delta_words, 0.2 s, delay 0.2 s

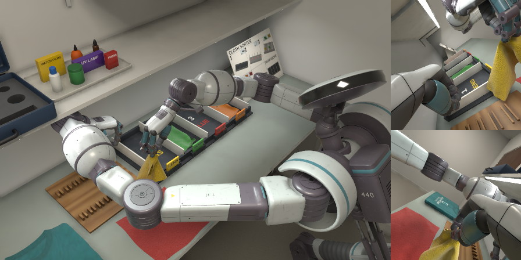R -135 906 989, -22 95 -24, -63 -33 -71, 0, tips 21 49 153, 30 66 155, 6 62 153. L -311 972 1108, 12 98 17, -65 21 -73, 4, tips 19 -52 152, 30 -64 151, 6 -90 154. Base. Camera 1131, 1 63 78, 100 -2 0

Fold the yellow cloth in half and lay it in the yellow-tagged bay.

R right 30 up 39 near 19 tipaway 1 tipright 1 open 1t503524490i499483493m500495497 L right 20 up 4 near 29 tipright 1 close 4t502497499i500506497m500500500 B500500500
